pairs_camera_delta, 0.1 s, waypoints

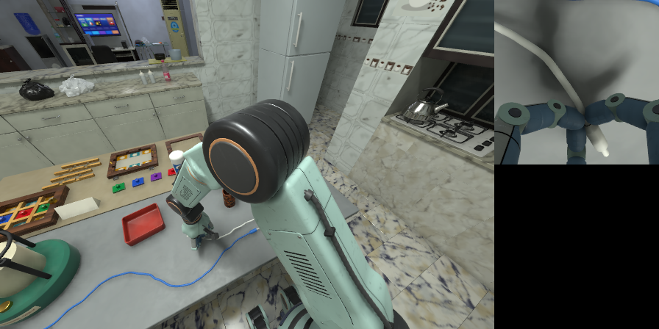R -177 282 642, 0 73 68, -89 31 -33, 1, tips 0 -1 131, 12 10 131, -9 5 130. Base. Camera 678, 0 -73 -68

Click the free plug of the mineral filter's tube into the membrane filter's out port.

position x=-4 y=-37 z=+29 rotation rx=+0.4 ry=+17.1 rz=+16.0 grip=+1 thumb thumb_x=+0 thumb_y=+14 thumb_z=-11 index index_x=-19 index_y=-14 index_z=-15 middle middle_x=+16 middle_y=-9 middle_z=-14 | base forward=+1 left=+0 turn_left=+0.0
